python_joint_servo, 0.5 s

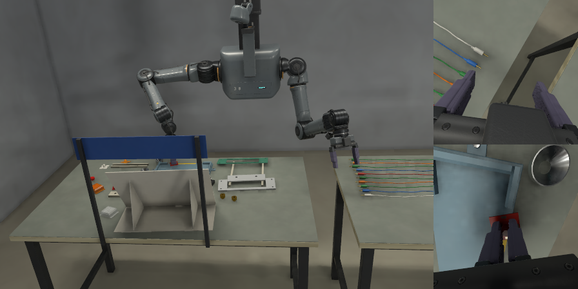R joints 68 90 -102 123 -61 -18 8, 268 -436 28, 0 0 -100, -94 -35 0, 13. L joints 19 6 21 105 -6 -99 4, 553 435 150, 39 15 -91, 34 -94 0, 94. Torso joints 428. Base. Camera 2129 104 958, -90 -14 -40, -12 99 -7
right.servo_j([1.188, 1.565, -1.777, 2.142, -1.060, -0.306, 0.137])
right.gripper.move(0.013)
left.servo_j([0.330, 0.099, 0.365, 1.826, -0.099, -1.736, 0.063])
left.gripper.move(0.094)
torso.move(0.428)
base.move(0.000, 0.000, 0.000)

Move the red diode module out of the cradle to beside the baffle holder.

right.servo_j([1.277, 1.559, -1.643, 2.190, -1.268, -0.210, 0.271])
right.gripper.move(0.006)
left.servo_j([0.333, 0.100, 0.364, 1.823, -0.099, -1.736, 0.063])
